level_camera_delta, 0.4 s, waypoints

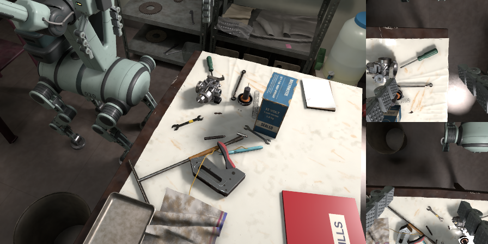R -217 490 663, 0 100 0, 53 0 85, 105. L 88 559 939, 3 100 -3, 19 3 98, 100. Camera 793, 0 78 62, 100 0 0

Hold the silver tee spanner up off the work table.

R546548457499554500433 L510519453486449495434
